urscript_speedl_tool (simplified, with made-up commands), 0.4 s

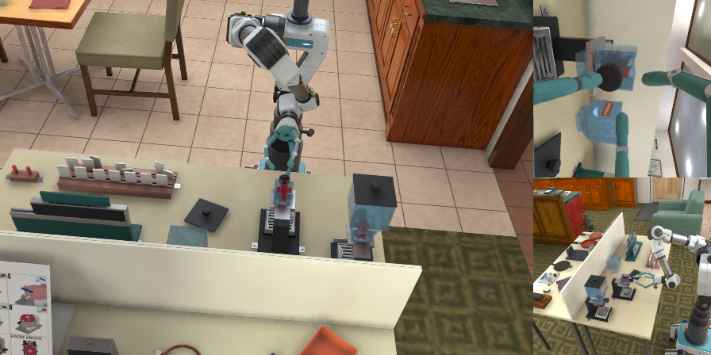R 126 1165 1184, -10 14 -99, -47 -88 -8, 52, tips 0 -32 199, 28 16 199, -28 16 199. Camera 1357, 4 71 70, 100 -6 0

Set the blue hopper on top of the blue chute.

speedl(in_tool([0.019, 0.129, -0.014, 0.30, -0.33, 0.57]), a=5)
rq_move(113)
set_thumb([0.000, -0.056, 0.000])
set_index([0.048, 0.029, 0.000])
set_middle([-0.047, 0.027, 0.000])
